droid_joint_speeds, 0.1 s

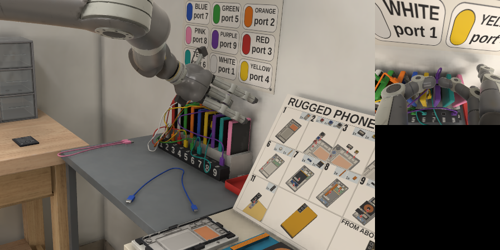R joints 69 90 70 105 37 -65 16, 771 -245 191, 79 -33 -51, -36 -93 6, 4, tips 0 -16 158, 30 99 175, 0 12 160, -30 95 176. Torso joints 914. Base. Camera -263 -810 473, 80 53 -29, 56 -83 4

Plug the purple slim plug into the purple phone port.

[0.02, -0.12, 0.00, 0.06, 0.08, 0.01, 0.03, 1.00, 0.000, 0.000, 0.000, 0.000, 0.000, 0.000, 0.000, 0.000, 0.000, 0.000, 0.000, 0.000, -0.042, 0.000, 0.000, 0.00]
